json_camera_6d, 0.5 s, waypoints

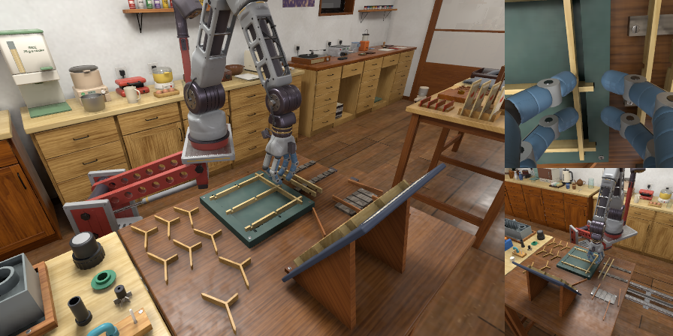R 90 27 883, 1 86 51, 79 -32 52, 21, tips 19 -18 146, 18 19 146, -18 19 146, -18 -18 146. Base. Camera 1335, -2 -86 -50
{"arm": {"position": [0.090, 0.027, 0.883], "rotation": [-0.612, -0.393, 0.686, 0.791, -0.320, 0.522], "gripper": 0.021, "thumb": [0.019, -0.018, 0.146], "index": [0.018, 0.019, 0.146], "middle": [-0.018, 0.019, 0.146], "ring": [-0.018, -0.018, 0.146]}, "base": [0.000, 0.000, 0.000]}

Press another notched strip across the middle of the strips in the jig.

{"arm": {"position": [0.155, 0.006, 0.948], "rotation": [-0.633, -0.381, 0.674, 0.774, -0.335, 0.537], "gripper": 0.020, "thumb": [0.019, -0.018, 0.146], "index": [0.018, 0.019, 0.146], "middle": [-0.018, 0.018, 0.146], "ring": [-0.018, -0.018, 0.146]}, "base": [0.000, 0.000, 0.000]}
